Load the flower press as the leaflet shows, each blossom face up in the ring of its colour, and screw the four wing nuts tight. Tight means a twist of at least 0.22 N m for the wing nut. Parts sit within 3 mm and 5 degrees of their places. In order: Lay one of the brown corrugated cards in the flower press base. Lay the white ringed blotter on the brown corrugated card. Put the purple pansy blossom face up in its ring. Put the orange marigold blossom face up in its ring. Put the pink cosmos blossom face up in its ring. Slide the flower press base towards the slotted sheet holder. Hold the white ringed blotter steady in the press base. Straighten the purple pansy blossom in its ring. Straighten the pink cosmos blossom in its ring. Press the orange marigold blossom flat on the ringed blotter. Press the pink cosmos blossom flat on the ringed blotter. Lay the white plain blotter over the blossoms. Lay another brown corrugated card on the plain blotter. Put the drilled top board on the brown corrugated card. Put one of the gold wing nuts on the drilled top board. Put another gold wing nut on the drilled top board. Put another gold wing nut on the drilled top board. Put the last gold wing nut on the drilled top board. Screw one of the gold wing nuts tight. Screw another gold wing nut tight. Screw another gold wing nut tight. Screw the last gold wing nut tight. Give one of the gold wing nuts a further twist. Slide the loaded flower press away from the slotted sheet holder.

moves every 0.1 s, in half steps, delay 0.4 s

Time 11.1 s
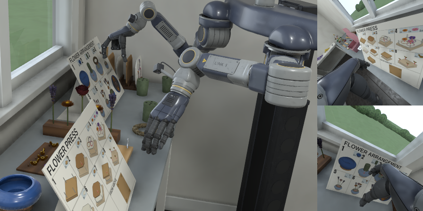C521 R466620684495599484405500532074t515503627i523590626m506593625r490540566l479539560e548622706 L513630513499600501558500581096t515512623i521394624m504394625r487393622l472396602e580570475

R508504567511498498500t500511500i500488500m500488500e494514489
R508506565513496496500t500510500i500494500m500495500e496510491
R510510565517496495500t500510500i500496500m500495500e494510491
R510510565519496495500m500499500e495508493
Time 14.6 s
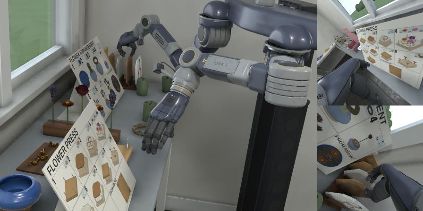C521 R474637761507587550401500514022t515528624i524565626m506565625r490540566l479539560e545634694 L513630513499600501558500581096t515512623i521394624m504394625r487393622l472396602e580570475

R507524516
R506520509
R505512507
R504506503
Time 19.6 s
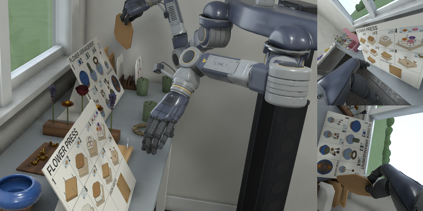C521 R472591732456568559423506436000t515538624i524552625m507553625r490542556l478542551e540620705 L513630513499600501558500581096t515512623i521394624m504394625r487393622l472396602e580570475

R496474412519468510500
R496476410519468510500
R497480408519468508500e491490502
R495482408521468508500e500486510
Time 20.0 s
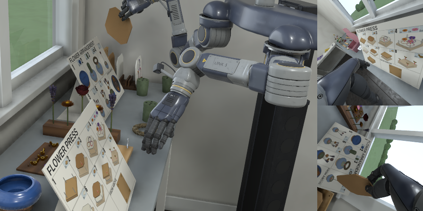C521 R470583714438558554441512420000t515538624i524552625m507553625r490542556l478542551e538619705 L513630513499600501558500581096t515512623i521394624m504394625r487393622l472396602e580570475

R497486408521468508500e491488504
R497490404521470508500
R498494402523470508500e482486501
R497498404523470508500e492478509
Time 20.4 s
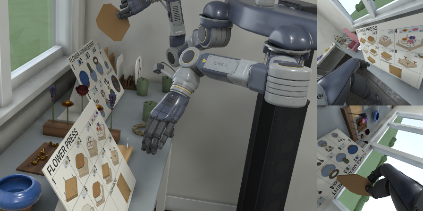C521 R468578694423546545460522411000t515538624i524552625m507553625r490542556l478542551e535618704 L513630513499600501558500581096t515512623i521394624m504394625r487393622l472396602e580570475

R499500404523470508500
R500502402525472509500
R500508400525472507500
R502512401525472507500
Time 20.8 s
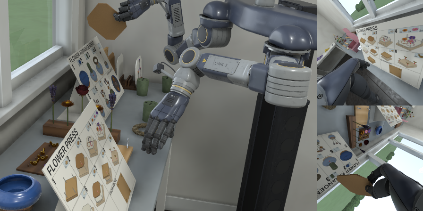C521 R467576672412534533479536409000t515538624i524552625m507553625r490542556l478542551e531615705 L513630513499600501558500581096t515512623i521394624m504394625r487393622l472396602e580570475

R504516401525472507500
R504520401528472505500e451468479
R506526401528474503500
R510530404528474503500
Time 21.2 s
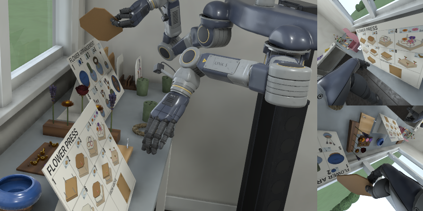C521 R466577650405524519496552415000t515538624i524552625m507553625r490542556l478542551e525610704 L513630513499600501558500581096t515512623i521394624m504394625r487393622l472396602e580570475

R511536404528474503500
R513540407528474503500
R514546411528476501500
R516552413531476500500
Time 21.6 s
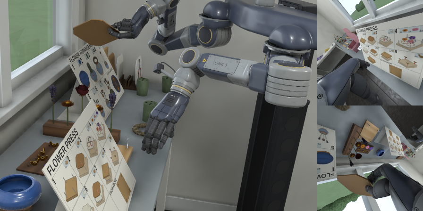C521 R466582628402518504509569428000t515538624i524552625m507553625r490542556l478542551e514604699 L513630513499600501558500581096t515512623i521394624m504394625r487393622l472396602e580570475

R519558418531476500500i499495498r500501500
R522564423531476498500
R525570429531476496500
R526574436529478495500
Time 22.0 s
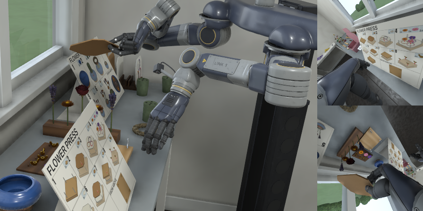C521 R469592607402517490520583447000t515538624i524552625m507553625r490542556l478542551e502597688 L513630513499600501558500581096t515512623i521394624m504394625r487393622l472396602e580570475

R527578444530478493500
R529584452532480492500e480498443
R529588463530480491500
R530592471530480491500
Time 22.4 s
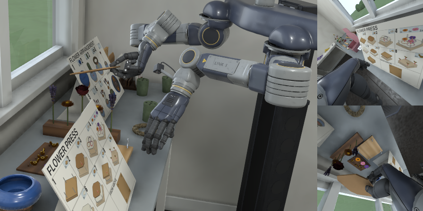C521 R473606590405522478528592473000t515538624i524552625m507553625r490543556l478542551e493594674 L513630513499600501558500581096t515512623i521394624m504394625r487393622l472396602e580570475

R530596479526484491500
R527596485520488491500
R523590494511494494500
R518580499505498497500
